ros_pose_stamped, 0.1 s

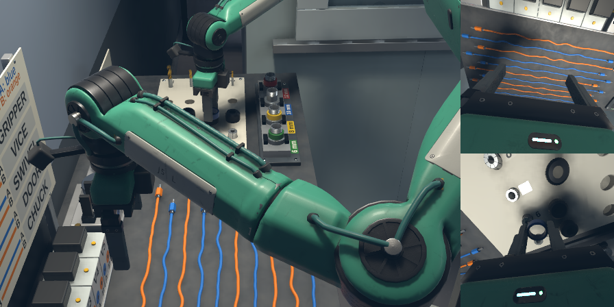R 533 -304 939, 1 0 -100, -25 -97 0, 35. L 619 296 1117, 0 0 -100, 0 -100 0, 110. Base. Camera 456 890 1676, 2 -81 -59, -100 -1 -2
right_pose: {position: {x: 0.5326, y: -0.3039, z: 0.9391}, orientation: {x: 0.992, y: -0.126, z: 0.004, w: 0.000}}
right_gripper: {position: 0.0354}
left_pose: {position: {x: 0.6191, y: 0.2961, z: 1.1169}, orientation: {x: 1.000, y: 0.000, z: -0.001, w: 0.000}}
left_gripper: {position: 0.1100}
base: {forward: 0.0000, left: 0.0000, turn_left: 0.000}

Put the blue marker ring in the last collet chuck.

right_pose: {position: {x: 0.4901, y: -0.3366, z: 0.9440}, orientation: {x: 0.992, y: -0.126, z: 0.002, w: 0.000}}
right_gripper: {position: 0.0239}
left_pose: {position: {x: 0.6190, y: 0.2960, z: 1.1170}, orientation: {x: 1.000, y: 0.000, z: -0.001, w: 0.000}}
